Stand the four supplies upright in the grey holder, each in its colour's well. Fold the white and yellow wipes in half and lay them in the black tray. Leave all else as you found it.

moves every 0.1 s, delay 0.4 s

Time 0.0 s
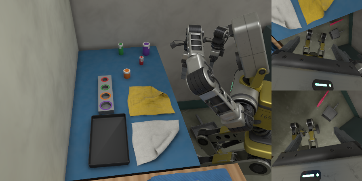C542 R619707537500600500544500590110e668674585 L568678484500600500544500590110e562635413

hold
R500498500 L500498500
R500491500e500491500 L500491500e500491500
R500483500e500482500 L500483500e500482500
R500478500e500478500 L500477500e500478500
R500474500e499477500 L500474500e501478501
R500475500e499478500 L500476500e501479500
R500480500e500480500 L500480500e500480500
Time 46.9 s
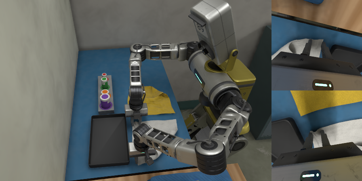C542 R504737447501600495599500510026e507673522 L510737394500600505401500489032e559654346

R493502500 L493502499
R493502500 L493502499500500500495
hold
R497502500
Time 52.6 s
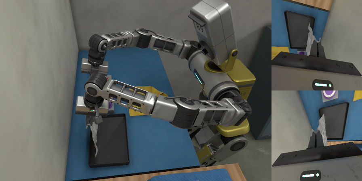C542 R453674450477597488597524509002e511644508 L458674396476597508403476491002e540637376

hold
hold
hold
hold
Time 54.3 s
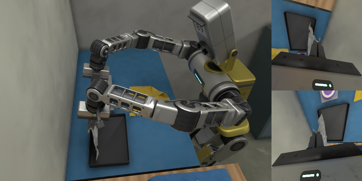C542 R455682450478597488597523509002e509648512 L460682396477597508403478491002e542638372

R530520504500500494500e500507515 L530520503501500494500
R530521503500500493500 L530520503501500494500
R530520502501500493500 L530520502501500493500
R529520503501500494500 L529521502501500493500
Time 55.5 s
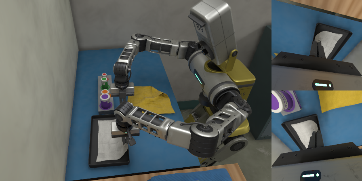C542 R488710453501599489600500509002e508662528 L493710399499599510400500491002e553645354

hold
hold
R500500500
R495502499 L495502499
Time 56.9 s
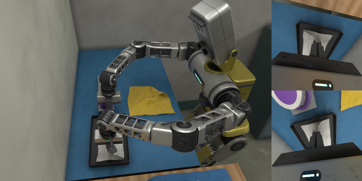C542 R470721452499600492600501507002e507666519 L474721398498600508400499492002e541652364

R498518500 L499518500
R501514500 L501514500
L501507500
hold
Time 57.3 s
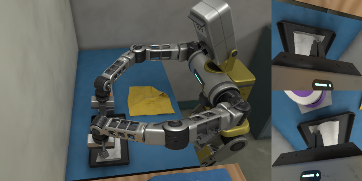C542 R462728451494600492599507508002e507670514 L465729397493600507400494492002e536658371

hold
hold
R497500500500500500519 L497499500500500500519
R494500500500500500540 L494500500500500500540
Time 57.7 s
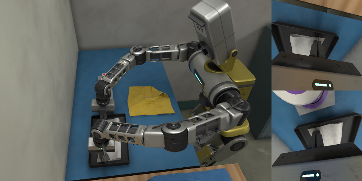C542 R461733451494600492599507508002e507673514 L466733397493600506401493493002e536661371

R493500499 L493501500
R494498499 L494498499
R496487499 L496486500
R498473500 L499473500
R501461500 L500461500e503478500
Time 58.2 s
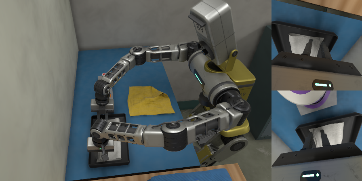C542 R461733451494600492599507508027e507673513 L465733397493600506401493492029e535662372

R502454502 L501455501e504474501
R507458512 L507458512
R513468525501501499500 L513468523500500499500
R520482535 L518481533500501499500
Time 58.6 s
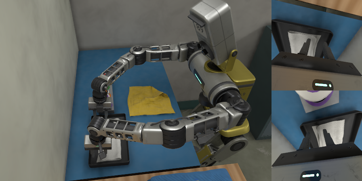C542 R458727451494600492599507508042e507670511 L463727397493600506401493493042e535660373

R524492541500501499500 L522492539500501499500
R526497544500501498500 L524496542500501498500
R526497544500501498500 L524497542
R526497544501501498500 L523497542500501499500
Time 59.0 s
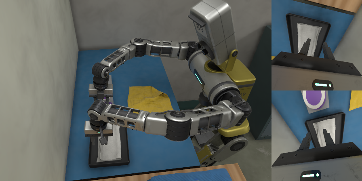C542 R462710456494600493600507507042e507661518 L466710402493600506400493492042e537649373

R526497544501501498500 L523497542500501498500
R525497544500501498500 L524496541500501498500
R525497544500501498500e526498540 L524496541500502499500
R526497544501501498500 L524497542500501499500e497488522
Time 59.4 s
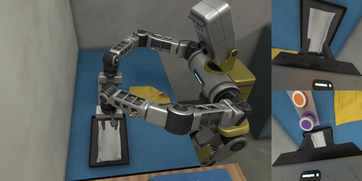C542 R473707475495600493600505506042e511660541 L476707420495600506400495494042e537644375

R526497543501501498500 L523497542500501498500e496491524
R525499543501501498500 L523499541e496494524
R524503542 L523503540500501499500
R523511538500501499500 L521510537500501499500
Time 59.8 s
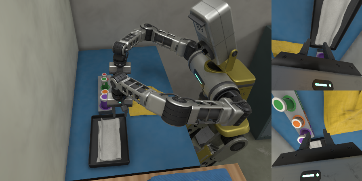C542 R484705494497600493600503504042e522660560 L486705438497600506400497496042e536640382

R519520532500501498500 L518520533500501499500
R512531519 L511531522
R505537507 L504537511
R501534500 L501534504
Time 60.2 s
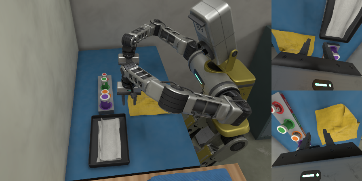C542 R494705511499600494600501503042e537662575 L496705454499600505400499497042e534637393

R500526499 L500526501
R500515499 L500516500
R500507499 L500507500
L500502500
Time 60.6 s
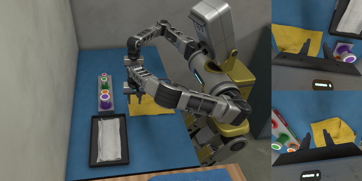C542 R501717522500600494600500502042e547666581 L502718467500600505400500498042e531642401

hold
R500500500
hold
R500501500 L500501500
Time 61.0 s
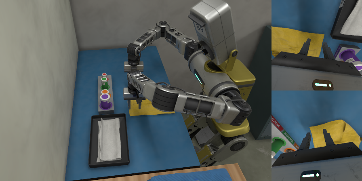C542 R501725522501600494600500502042e546668581 L502725467500600505400500498042e530646402

R500508499500501500500 L499508500
R499517497 L498516501500501500500
R498521496 L497521501
R499521497 L498521501
R500517499 L499517500
R500513500 L500513500
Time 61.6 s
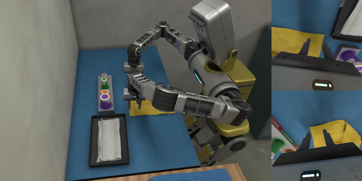C542 R501727522500600495600500501042e546668581 L502727467500600505400500498042e530647402

R500507500 L500507500
hold
hold
R498502500500500500490 L498502500500500499490
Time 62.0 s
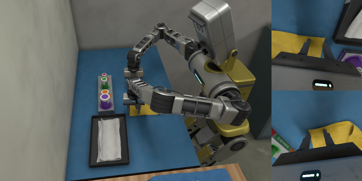C542 R501736521501600495600499501042e544671580 L501736467500600505400500499042e528653404

R496502500500500500490 L496502500500500500490
R495502500500500500490 L494502500500500500490
R494502500500500500490 L494502500500500500490
R494502500500500500492 L493502500500500500490
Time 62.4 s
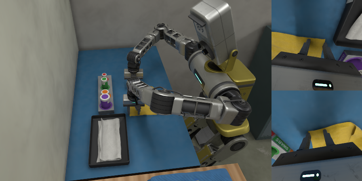C542 R501737521500600495600500501041e544671580 L501737467500600505400500499042e528653404

R493502500500500500490 L494502500500500500490
R493502500500500500493 L493502500500500501490
R493502500500500501494 L494502500500500501494
R493502500 L493502500500500500494
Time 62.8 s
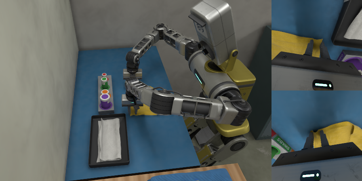C542 R500737521500600495600500501022e543671579 L500737467500600505400500499022e528654405

R493502500500500500495 L493502499
hold
hold
R498502500499500501500
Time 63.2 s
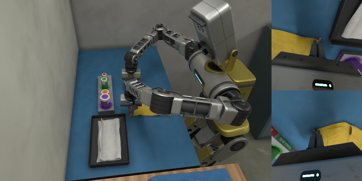C542 R497737521500600495600500501003e542671579 L498737468500600505400500499003e528655406

hold
hold
R498496500500500500504e500495501 L498496500500500500497
R498489500 L498489499
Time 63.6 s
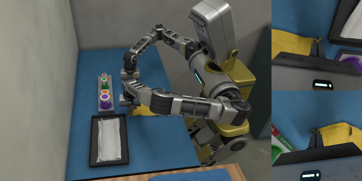C542 R496737521501600495600499501002e541671578 L496737468500600505400500499003e528656406

R500480495 L500480495501500501500
R501473490 L502473490501500501504e505479486
R501467482499499500500 L502467483501499500500
R501464477498499500500 L503464477501499499500
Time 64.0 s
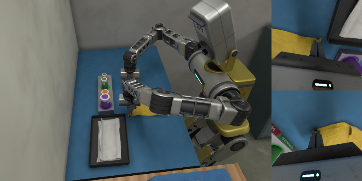C542 R496736521500600495600500500002e541671578 L496736468501600505400501499002e528655406

R502460473498499500500 L503460472502499499500
R502457471498499500500 L504457471502499500500
R501458470498499500500 L504458470502499500500
R501460471498499500500 L504460471501499499500
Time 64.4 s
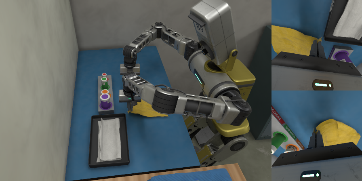C542 R496723515500600493600500501002e539668577 L497723462499600506400499498002e530647400

R501464472499499500500e482483480 L503465472501499499500
R502469473e483483479 L503469473
R501474474500499500500e485484479 L503474474500499500500
R500478475 L502478476e514490484
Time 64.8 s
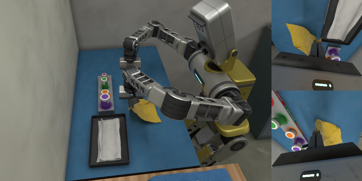C542 R497704502500600491600500503002e532663571 L498705449499600510400499497002e536638385

R500480476499499499500 L502479476500499499500e513491486
R500480476 L501479476
R497479474500499500500 L499480474500499500500
R494479472500498501500 L496479472
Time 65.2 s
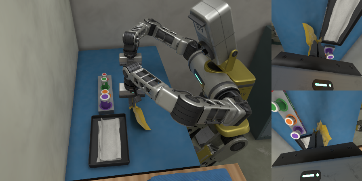C542 R497691490500600490600500504002e524655562 L500691437499599511400500496002e543633375

R490479469 L491479469500498500500
R485480467500499500500 L487480467
R478482466500499501500 L481482467499499501500
R472484467500499503500 L474484467499499503500
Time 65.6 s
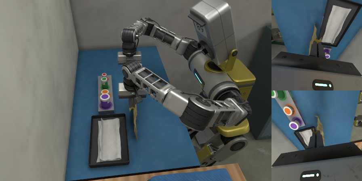C542 R496682479501599490600500506002e518649551 L500682426499599511400500494002e549630368

R465489471499499506500 L466489471499499505500
R457494475499499509500 L459494475499499508500e491502510
R452498480499499511500 L454498481499499511500e489503512
R452500485498500512500 L453500485498499512500e486506514
